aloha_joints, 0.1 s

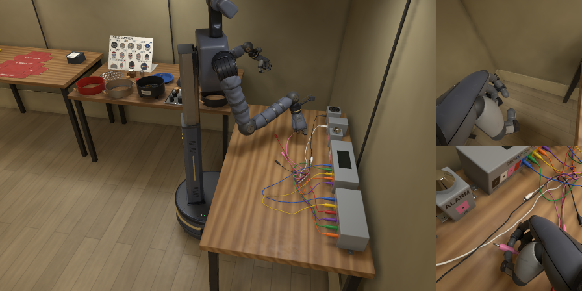R joints 15 12 -19 101 -7 -103 115, 525 -226 912, 33 29 -90, -2 -95 -32, 1, tips 18 34 107, 19 56 108, 6 45 63, -10 43 57, -22 41 51. L joints -11 35 17 128 35 -78 42, 441 350 1024, 14 -31 -94, -91 -42 0, 12, tips 17 -27 107, 17 -66 108, 6 -44 74, -10 -40 66, -21 -39 60. Torso joints 831. Base. Camera -182 -1757 2032, 11 79 -60, 99 -14 -1
[-0.196, 0.614, 0.295, 2.240, 0.611, -1.366, 0.732, 0.13, 0.017, -0.027, 0.107, 0.017, -0.066, 0.108, 0.006, -0.044, 0.074, -0.010, -0.040, 0.066, -0.021, -0.039, 0.060, 0.264, 0.216, -0.334, 1.761, -0.127, -1.799, 2.012, 0.01, 0.018, 0.034, 0.107, 0.019, 0.056, 0.108, 0.006, 0.045, 0.063, -0.010, 0.043, 0.057, -0.022, 0.041, 0.051, 0.831, 0.000, 0.000, 0.000]

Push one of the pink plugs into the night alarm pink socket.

[-0.197, 0.614, 0.297, 2.240, 0.612, -1.365, 0.731, 0.13, 0.017, -0.027, 0.107, 0.017, -0.066, 0.108, 0.007, -0.044, 0.074, -0.010, -0.040, 0.066, -0.021, -0.039, 0.060, 0.338, 0.209, -0.342, 1.626, -0.099, -1.808, 2.216, 0.01, 0.018, 0.037, 0.105, 0.019, 0.051, 0.106, 0.007, 0.045, 0.063, -0.010, 0.043, 0.057, -0.021, 0.041, 0.051, 0.831, 0.000, 0.000, 0.000]
